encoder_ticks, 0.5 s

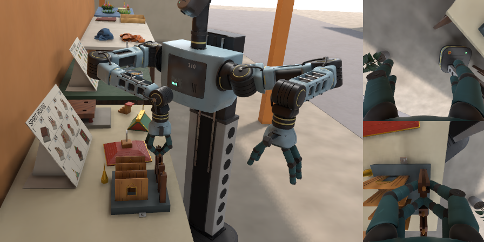R joints 90 8 -101 111 86 -80 -37, 306 54 871, 0 0 -100, -78 63 0, 12, tips 19 -14 130, 19 14 131, -19 5 127, -19 -5 127. L joints 55 116 -52 114 -74 89 -87, 303 506 1006, 0 0 -100, 0 -100 0, 112, tips 19 66 131, 19 -66 131, -19 -66 131, -19 66 131. Torso joints 665. Base. Camera 1121 838 1500, -70 -59 -40, -66 75 6
3069,2136,902,3309,3023,1137,1623,12,19,-14,130,19,14,131,-19,5,127,-19,-5,127,2672,3373,1455,3348,1204,3060,1055,112,19,66,131,19,-66,131,-19,-66,131,-19,66,131,665,0,0,2048

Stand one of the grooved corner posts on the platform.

3140,2226,983,3372,3117,1074,1681,0,19,14,113,19,-28,98,-19,-27,101,-19,27,101,2672,3373,1454,3350,1203,3058,1057,112,19,66,131,19,-66,131,-19,-66,131,-19,66,131,666,0,0,2048
